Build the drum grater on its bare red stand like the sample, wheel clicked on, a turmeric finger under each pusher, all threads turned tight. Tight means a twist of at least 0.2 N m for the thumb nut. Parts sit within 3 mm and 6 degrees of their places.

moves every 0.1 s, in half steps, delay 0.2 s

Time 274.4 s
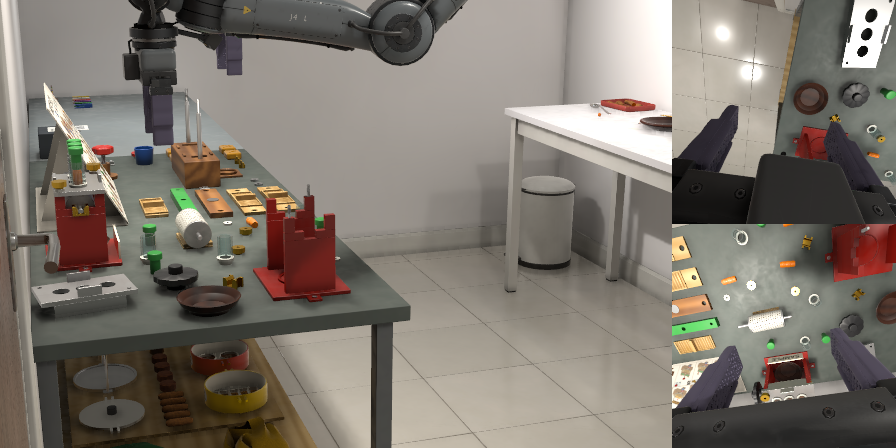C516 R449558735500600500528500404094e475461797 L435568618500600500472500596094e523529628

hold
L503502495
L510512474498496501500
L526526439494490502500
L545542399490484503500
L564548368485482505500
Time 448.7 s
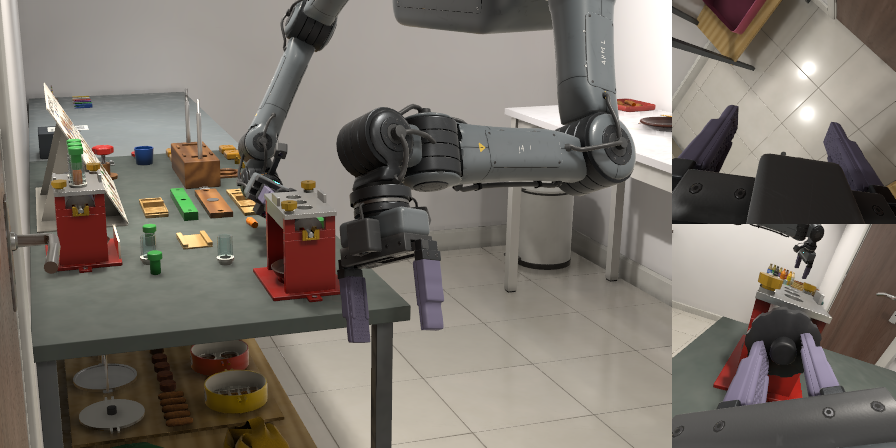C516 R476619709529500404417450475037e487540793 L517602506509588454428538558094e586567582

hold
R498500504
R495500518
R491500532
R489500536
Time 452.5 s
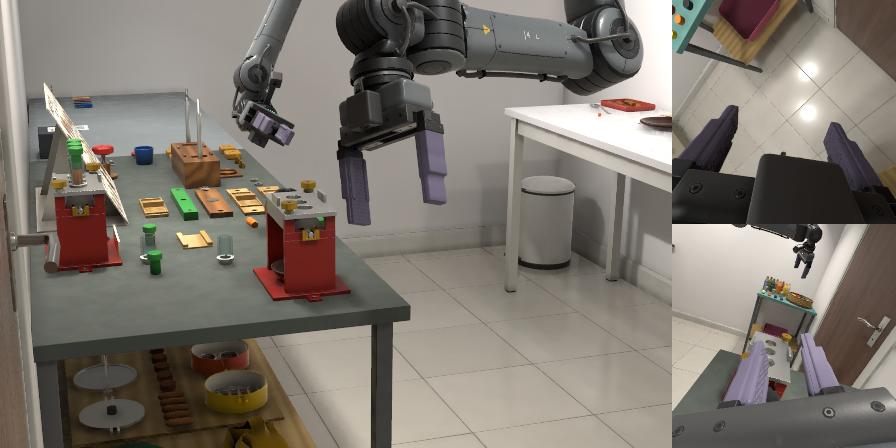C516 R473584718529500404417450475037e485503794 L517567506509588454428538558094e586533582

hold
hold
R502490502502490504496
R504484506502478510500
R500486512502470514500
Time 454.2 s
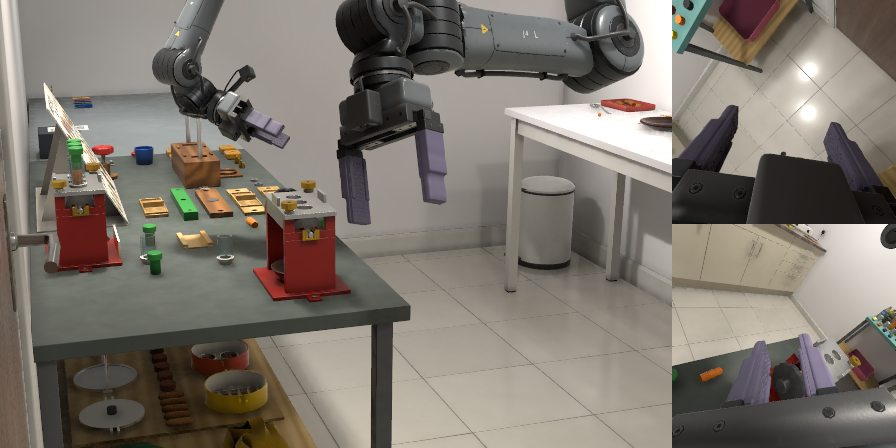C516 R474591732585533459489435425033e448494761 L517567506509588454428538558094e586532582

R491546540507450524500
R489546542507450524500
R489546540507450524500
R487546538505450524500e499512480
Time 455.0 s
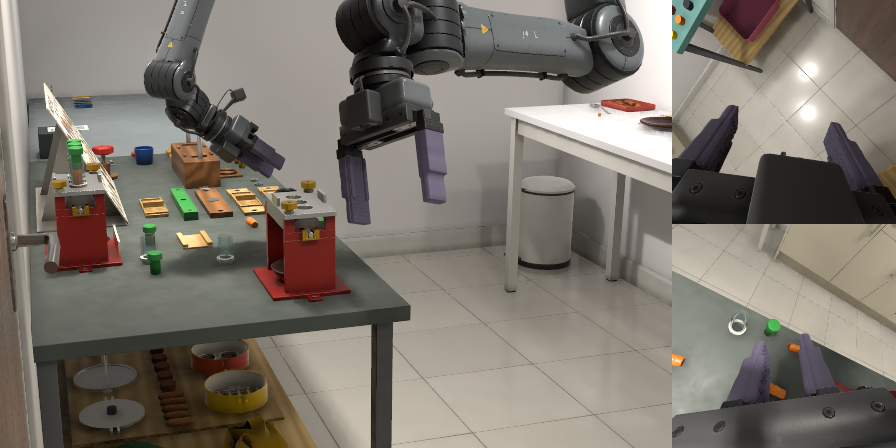C516 R470610749575562523561450439033e444497747 L517567506509588454428538558094e586532582

R481542539507450524500e510518498
R479540537505450524500e512522498
R481538533505452524500e514524500
R481534529505450526500e518528503
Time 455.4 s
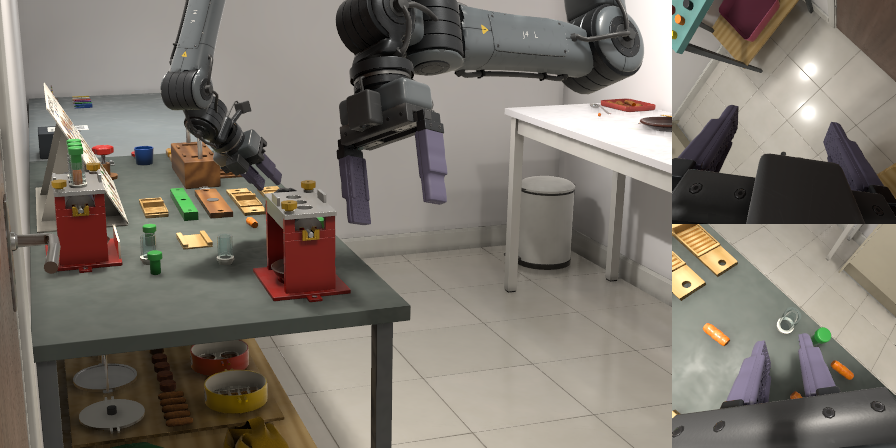C516 R466619757549572550587465465033e446501745 L517567506509588454428538558094e586533582

R481530525507450526500e520528501
R481526521507450524500e520530499
R481528519505454522500e524534503
R485534522505462520500e530536505
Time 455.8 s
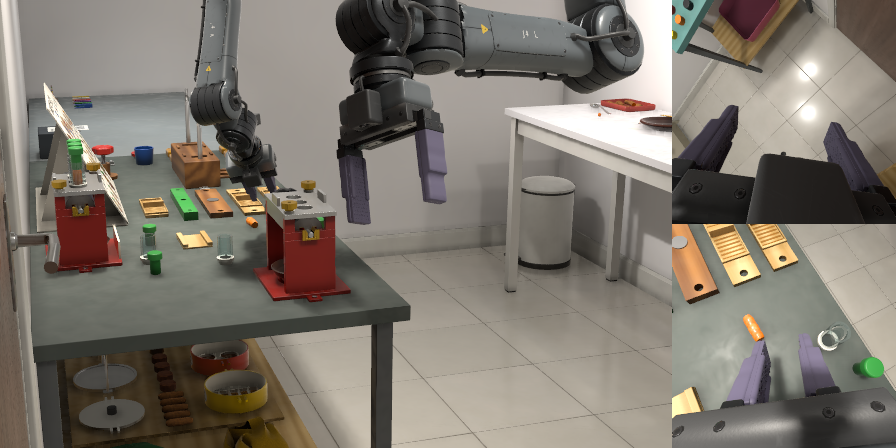C516 R462626764513575565599483499033e450506745 L517567506509588454428538558094e586532582

R487536522504470516500e530534499
R488536514502476512500e526530495
R490526508500482508500e518522497
Re508510502
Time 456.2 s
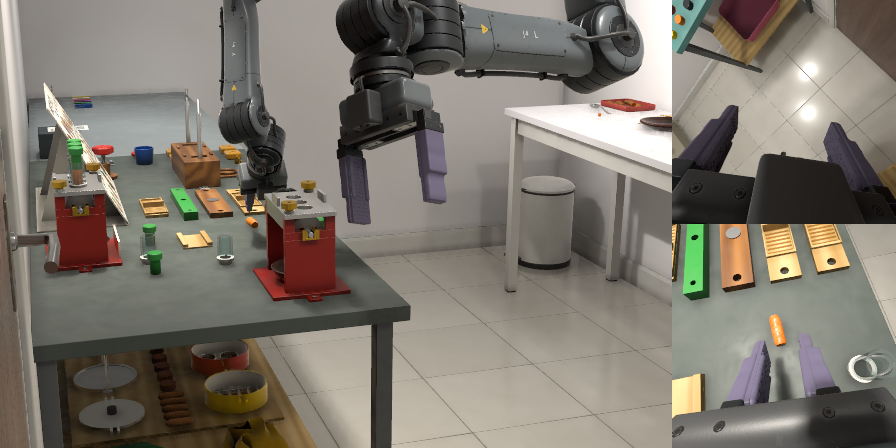C516 R458633768483572567596496528033e456514746 L517567506509588454428538558094e586532582

R500502500500498502500
hold
hold
hold
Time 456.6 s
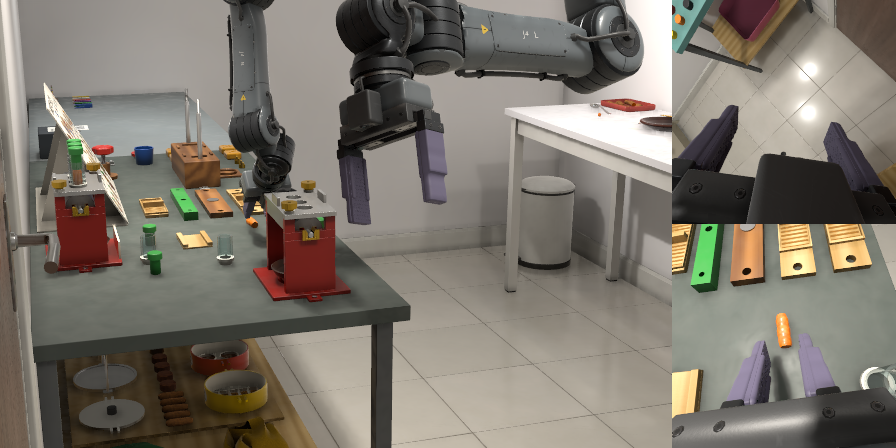C516 R457637769475571566593500536033e458517745 L516567506509588454428538558094e586532582

R494514514
R489528526
R489532528
R489528524e520516511
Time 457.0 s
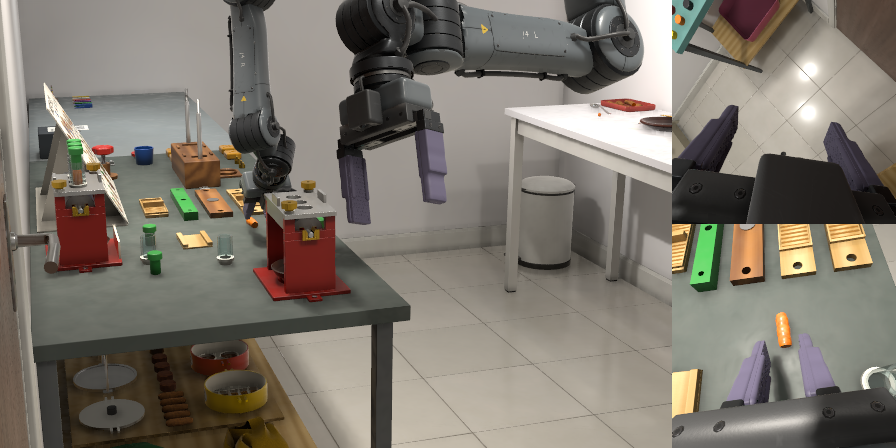C516 R457638770475571566594500535033e459518745 L517567506509588454428538558094e586532582

R492516514
hold
hold
R500500498500498500478
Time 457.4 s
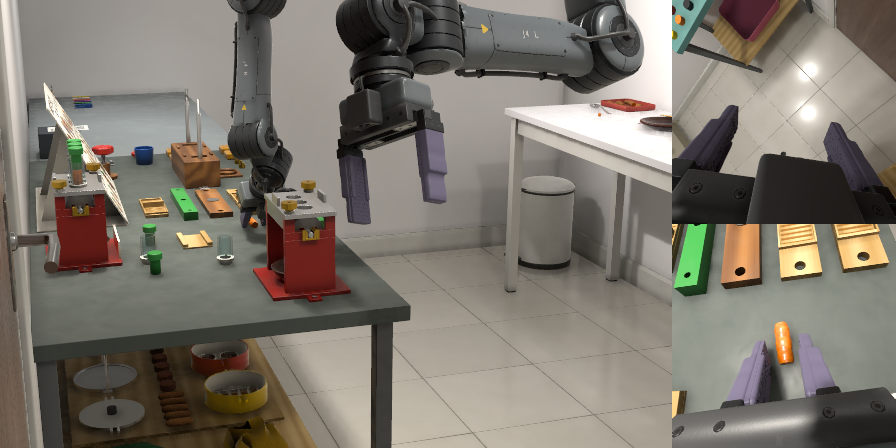C516 R455644776475571566594500535033e462521746 L517567506509588454428538558094e586532582

hold
hold
hold
hold
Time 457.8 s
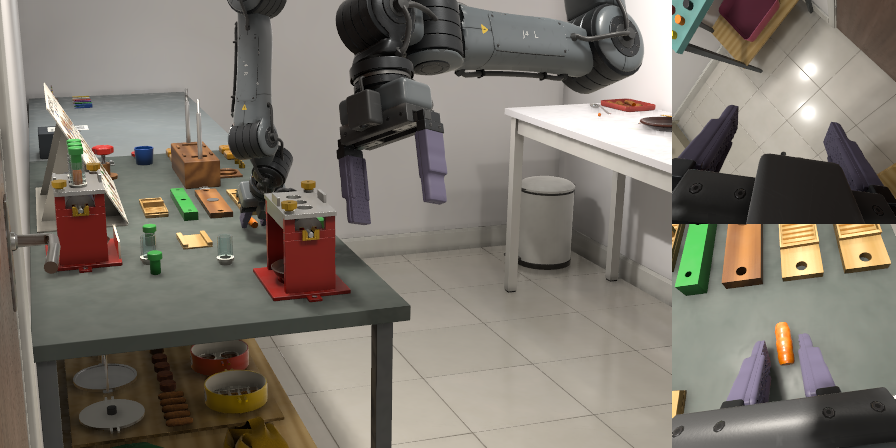C516 R454644775475571566593500536033e462521746 L517567506509588454428538558094e586532582

hold
hold
hold
R502480498494500498500
R504458490486500494500
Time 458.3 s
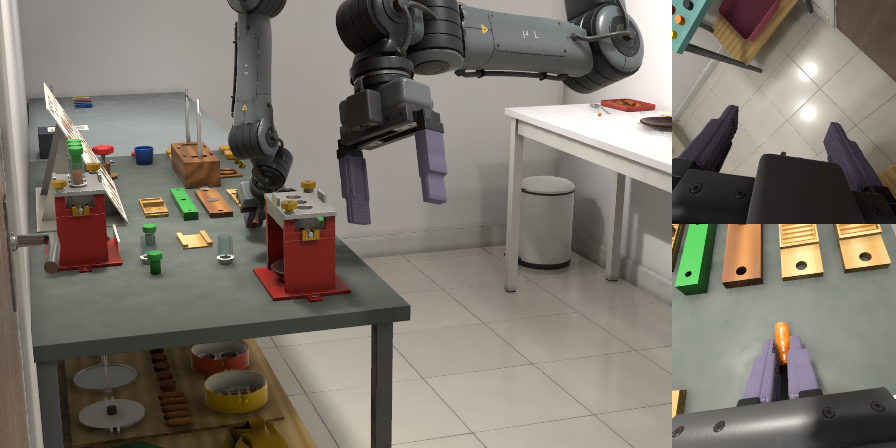C516 R455644775475571566593500536014e462521746 L517567506509588454428538558094e586532582

R505434474480498491500
R514422452476498487500
R520430437469498483500
R522446429463496481500e492424576
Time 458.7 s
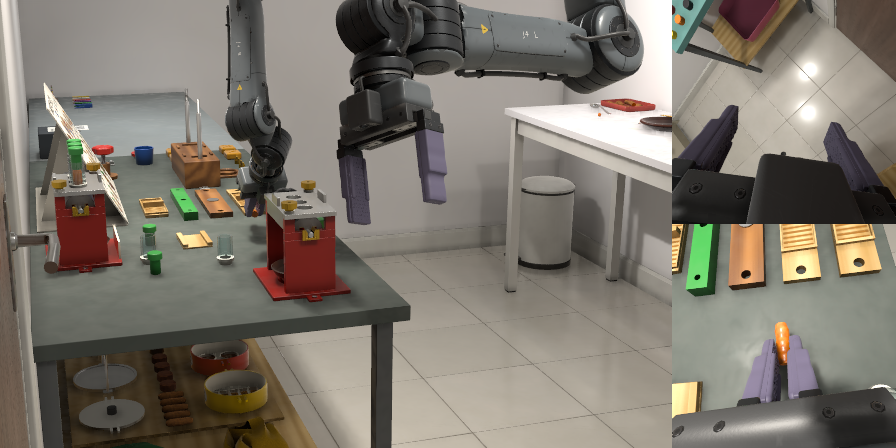C516 R455635772477577559593500537014e455510755 L516567506509588454428537558094e586532582

R525452417459496479500
R529452405457496479500
R531452393457496481500
R533452389461496481500
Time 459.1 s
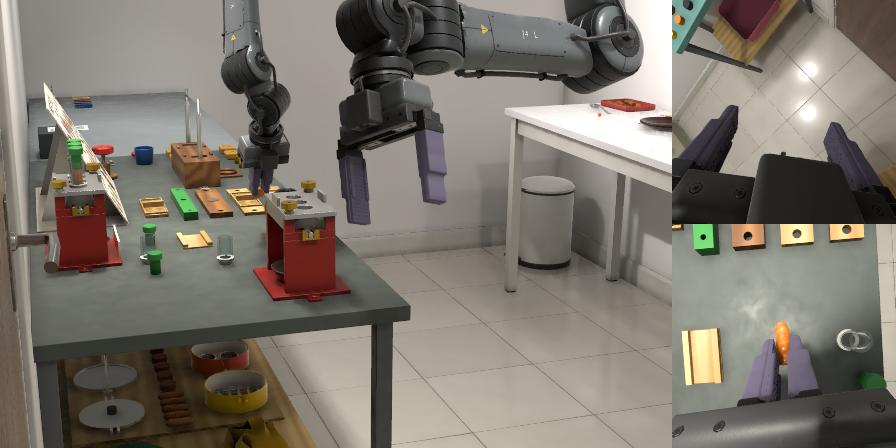C516 R460622757487592536592497540014e452493771 L517567506509588454428538558094e586532582

R533450389461496479500
R535448389461496479500
R535448389461496481500e498480508
R535448389461496481500e496484502
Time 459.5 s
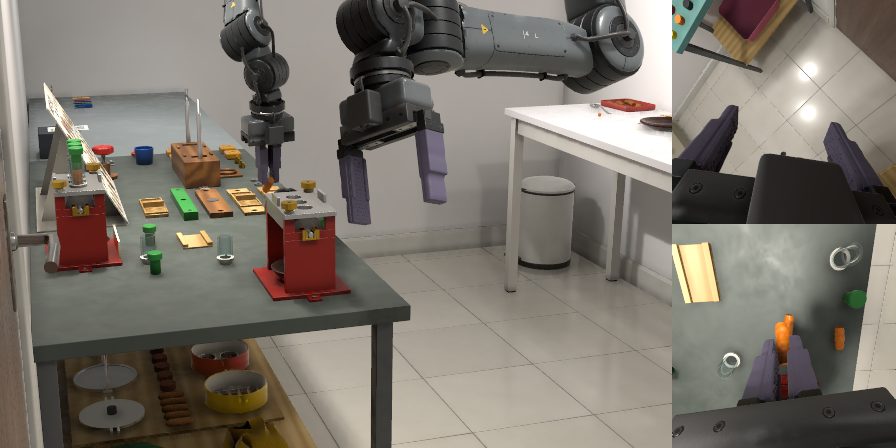C516 R467611733501600507590496543014e454484778 L517567506509588454428538558094e586532582

R533446391461496481500
R533448395461496481500
R531458407457496477500
R525472419453496477500
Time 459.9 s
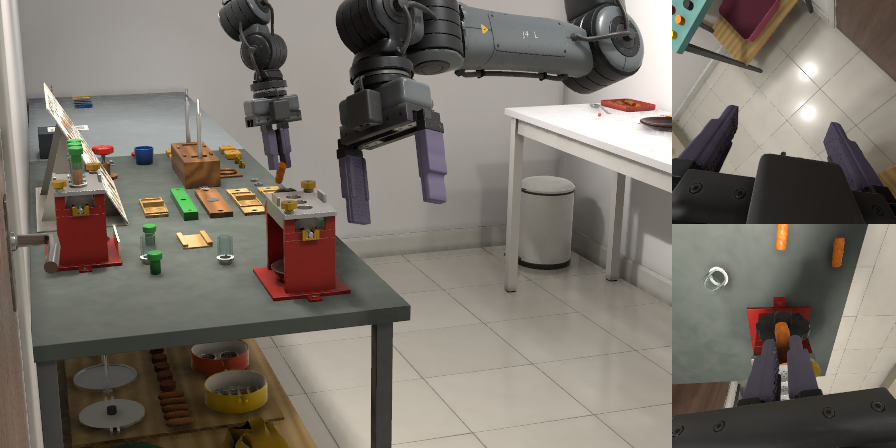C516 R475599709515597479588497547014e453481779 L517567506509588454428538558094e586532582

R524496423457496479500
R524520423463496481500
R518534445472496487500e491544462
R507536480482498493500e497532474
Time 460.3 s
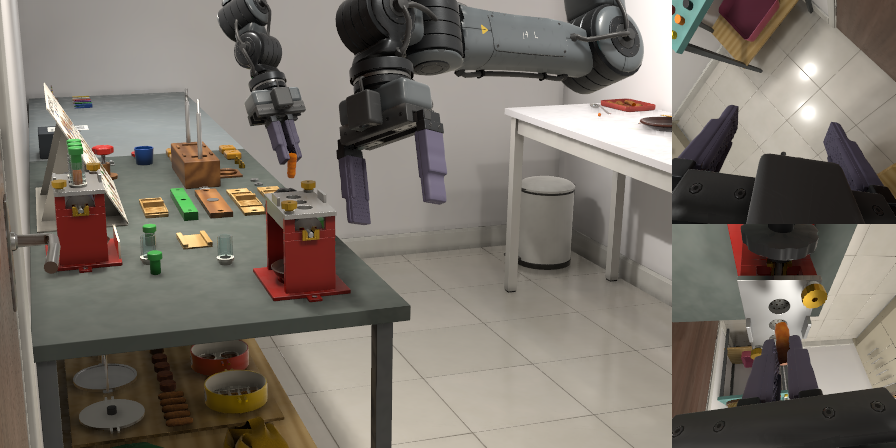C516 R481593690530582451586499550014e454484778 L517567506509588454428538558094e586532582

R502526500492500496500
R500510502
hold
hold
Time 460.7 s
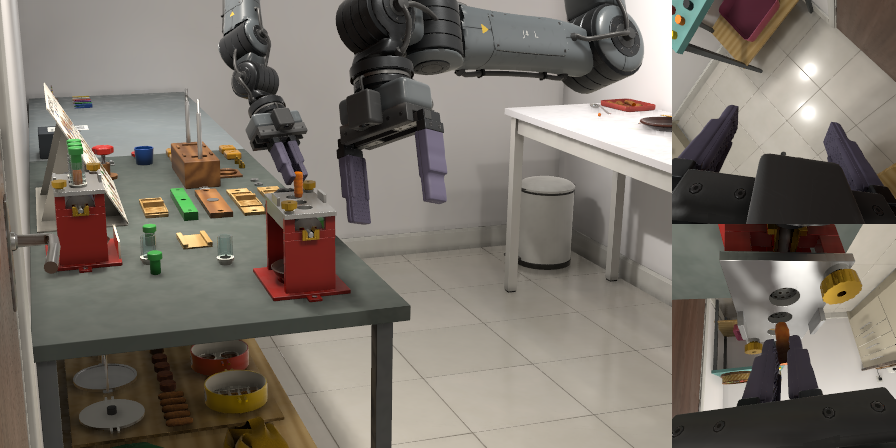C516 R483600683537571440585500552014e453491772 L517567506509588454428538558094e586532582

hold
R500504500
R500508500
R500510500500500498500
R500512500
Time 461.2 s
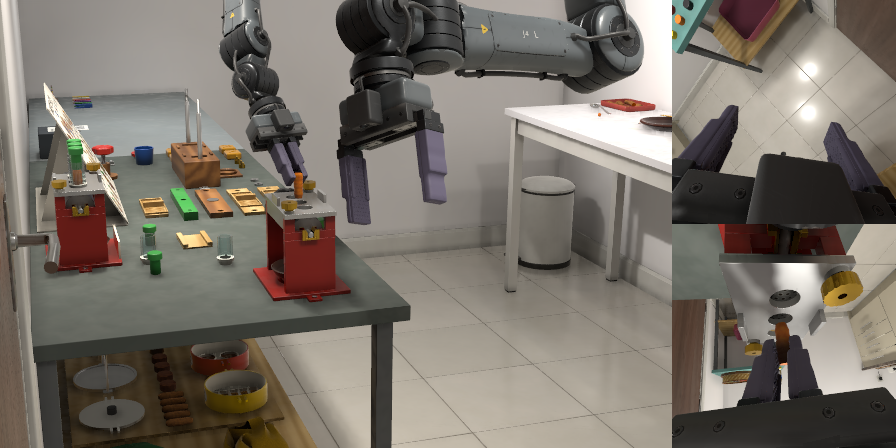C516 R483600683537571440585500552014e453491772 L517567506509588454428538558094e586532582

R500512500
R500512500
R500510500
R500510500
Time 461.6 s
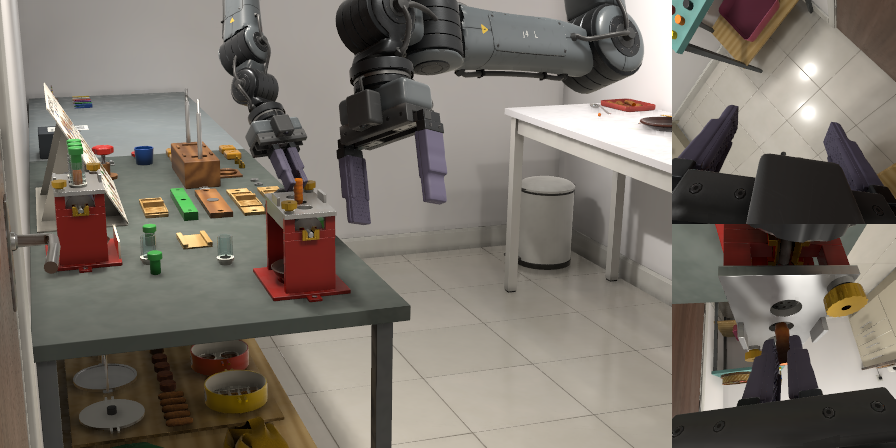C516 R483603683537571440585500552014e453493771 L517567506509588454428538558094e586532582

R500510500
R500506500
R500500500
hold
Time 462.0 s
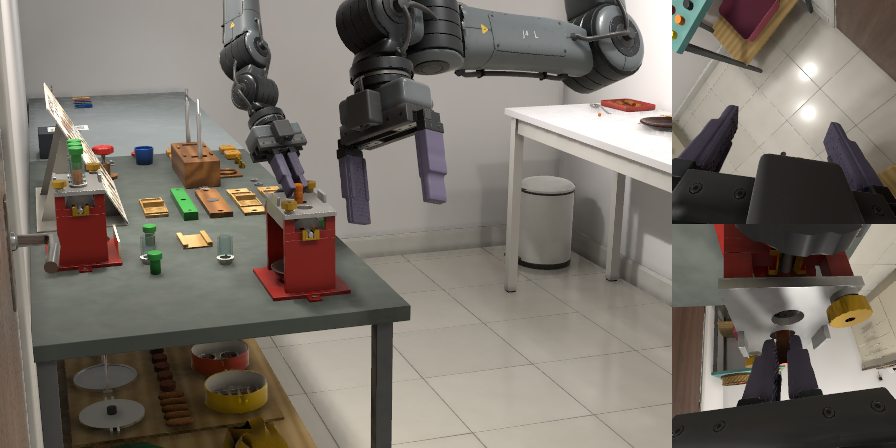C516 R483605683537570440585500552014e453494770 L517567506509588454428538558094e586532582

hold
hold
hold
hold
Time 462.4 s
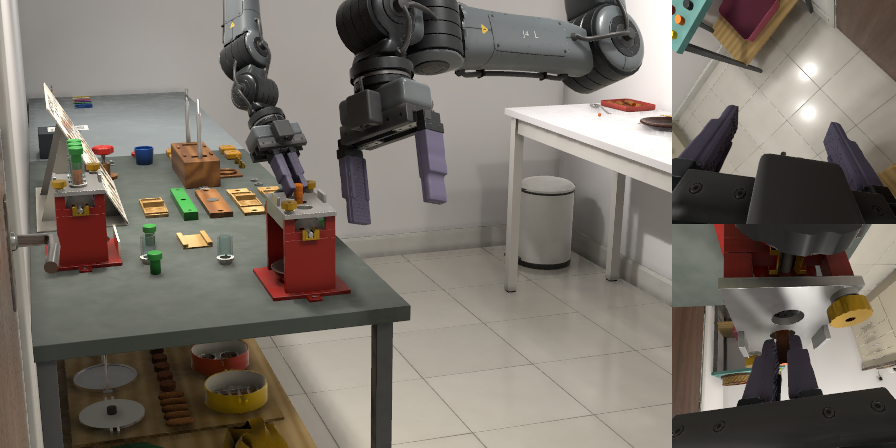C516 R483605683537571440585500552014e453494770 L517567506509588454428538558094e586532582

R500500502500500500513
hold
hold
hold
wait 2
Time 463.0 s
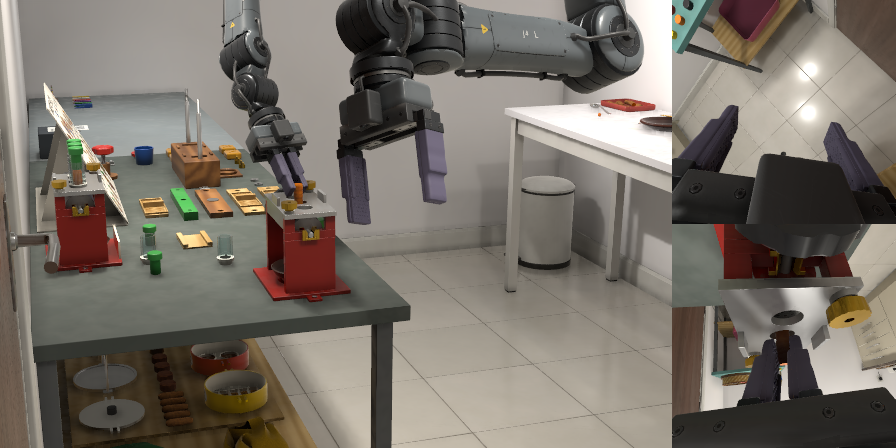C516 R483605683537571440585500552014e453494770 L517567506509588454428538558094e586532582

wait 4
R498500498
hold
hold
hold
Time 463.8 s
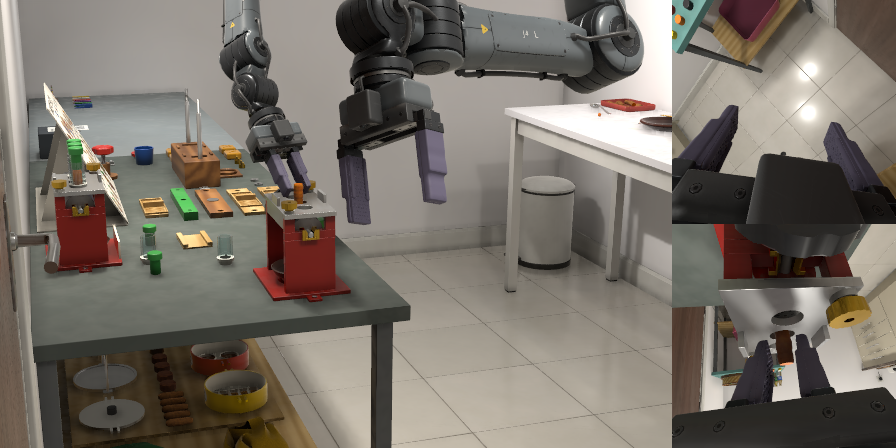C516 R483605683537571440585500552027e453494770 L517567506509588454428538558094e586532582

R502484500496492508500
R500468500491482518505
R498452502487472526500
R500446506483464533500
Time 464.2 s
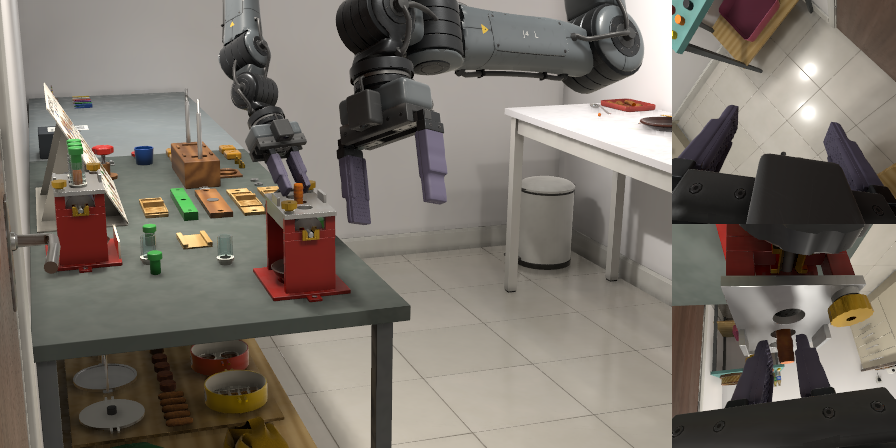C516 R483603683537571440584502554027e453493771 L517567506509588454428538558094e586532582

R503456518481460537500
R505476532483458537500
R507498544481458537500
R508514552481460535500
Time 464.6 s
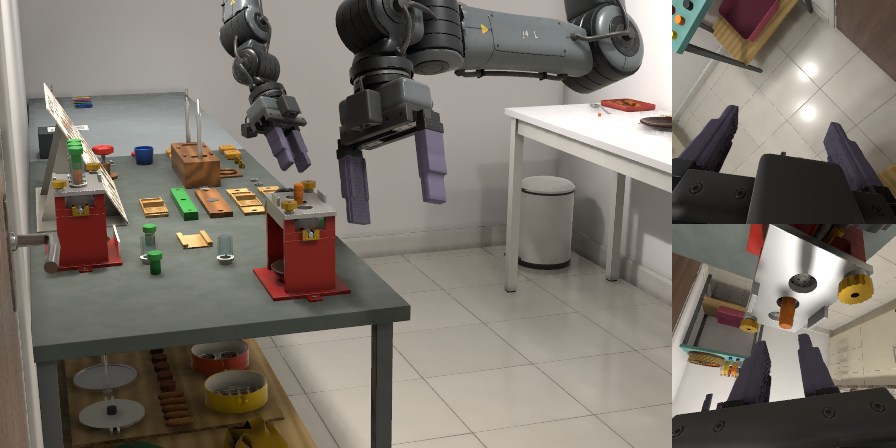C516 R483593685535572440564528571032e453486776 L517567506509588454428538558094e586532582

R510524560481460535500
R508526560481460537500
R508526562483460537500
R510526562483460537500
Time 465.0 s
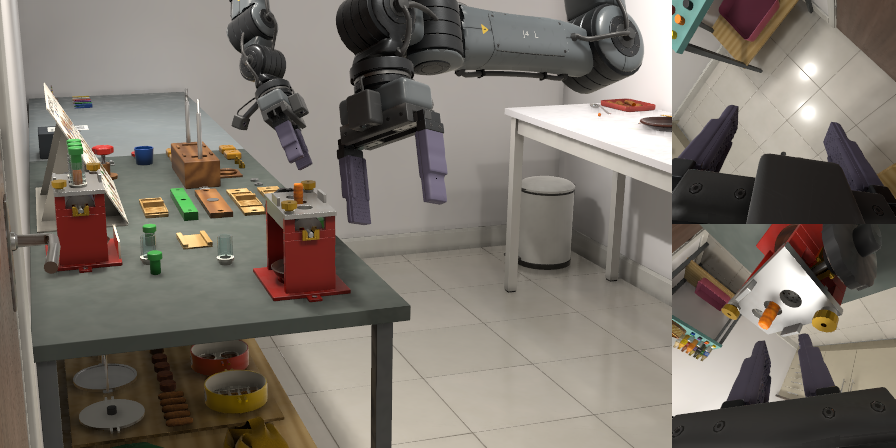C516 R485595696534573441529551581032e456482782 L517567506509588454428538558094e586532582

R508526562481460537500
R510526562481460537500
R508526562481460537500
R508526560481460535500
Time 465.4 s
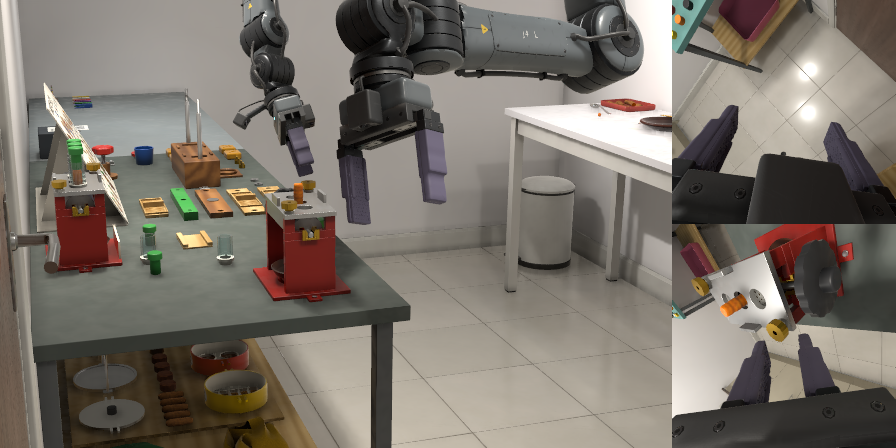C516 R487601709531575441489565576032e459481786 L517567506509588454428538558094e586532582

R510526560483460535500e518506515
R510526562483460537500
R510526564481460537500
R506524560481460537500
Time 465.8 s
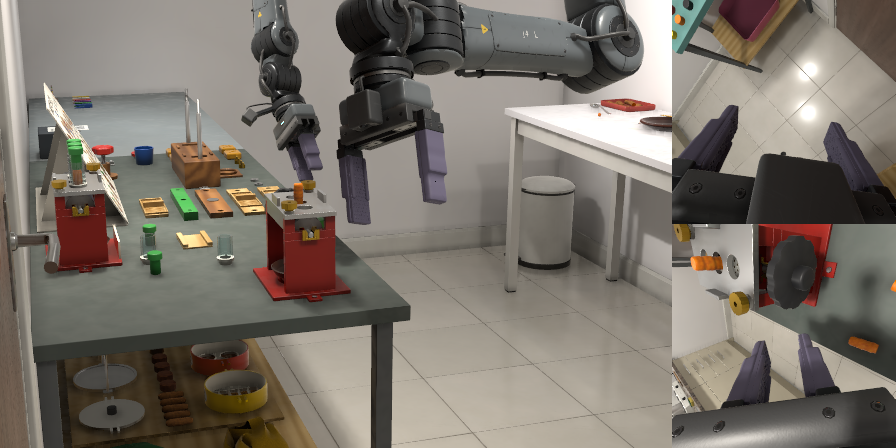C516 R489606722529574440450566557032e463482789 L516567506509588454428538558094e586532582

R508524556481460537500
R508526552481460537500
R507536542483460537500
R505546530483460537500e508544486
